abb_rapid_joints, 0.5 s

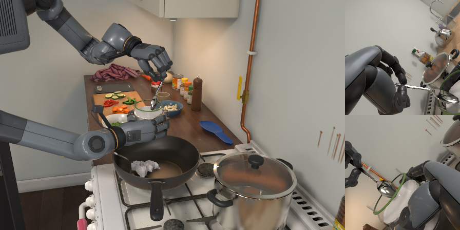R joints 47 18 -76 57 22 33 121, 594 158 232, -30 95 1, 95 30 0, 83, tips 16 -9 122, 28 92 125, 6 90 125, -17 91 121. L joints 10 42 -26 121 -6 -49 33, 617 200 336, 60 12 -79, -77 33 -54, 0, tips 17 -34 107, 24 -51 109, 6 -44 68, -13 -41 60. Torso joints 887. Camera 1085 -602 627, -44 80 -40, 87 49 3
T_ROB_R: MoveAbsJ [46.8,18.3,-76.1,56.8,22.2,33.5,121.4], vmax, fine, tool0;
T_ROB_R: g_MoveTo 83.1;
T_ROB_R: Set_thumb [16.1,-8.8,122.0];
T_ROB_R: Set_index [27.7,91.7,125.1];
T_ROB_R: Set_middle [5.6,90.0,125.5];
T_ROB_R: Set_ring [-16.6,91.3,121.5];
T_ROB_L: MoveAbsJ [10.2,42.4,-26.2,121.3,-6.1,-49.2,33.1], vmax, fine, tool0;
T_ROB_L: g_MoveTo 0.0;
T_ROB_L: Set_thumb [17.4,-33.7,107.5];
T_ROB_L: Set_index [24.2,-50.6,109.0];
T_ROB_L: Set_middle [5.6,-43.7,67.7];
T_ROB_L: Set_ring [-13.3,-41.1,60.5];
Set_torso [886.5];

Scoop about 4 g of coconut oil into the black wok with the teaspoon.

T_ROB_R: MoveAbsJ [46.8,18.5,-76.0,57.4,22.1,33.1,121.4], vmax, fine, tool0;
T_ROB_R: g_MoveTo 71.5;
T_ROB_R: Set_thumb [17.1,22.2,127.0];
T_ROB_R: Set_index [25.7,68.7,124.1];
T_ROB_R: Set_middle [5.6,68.0,122.5];
T_ROB_R: Set_ring [-16.6,88.3,121.5];
T_ROB_L: MoveAbsJ [7.4,40.1,-26.4,119.1,-7.9,-45.6,34.7], vmax, fine, tool0;
T_ROB_L: Set_thumb [17.7,-35.0,107.3];
T_ROB_L: Set_index [24.3,-46.8,106.2];
T_ROB_L: Set_middle [5.6,-43.7,67.8];
T_ROB_L: Set_ring [-13.5,-41.1,60.6];
